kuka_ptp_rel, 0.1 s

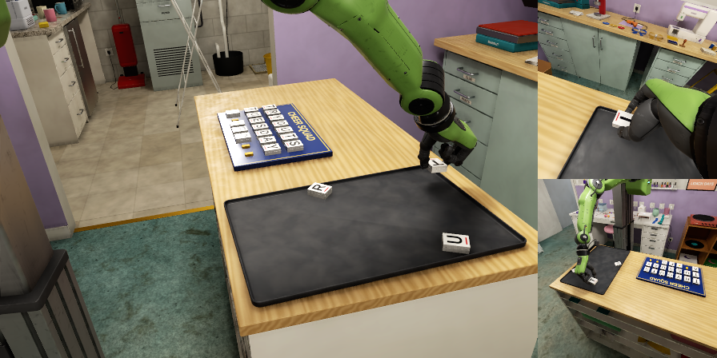R joints -57 74 47 10 157, 146 -782 939, 34 11 -93, 10 -99 -8, 15, tips 15 26 124, 15 68 125, 7 43 67, -10 41 59. Torso joints 850. Base. Camera -601 -426 1344, 88 -3 -48, -7 -100 -7

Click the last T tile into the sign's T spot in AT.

PTP_REL {A1 0.20, A2 0.62, A3 0.01, A4 2.25, A5 -2.25}
GRIP(0.2)
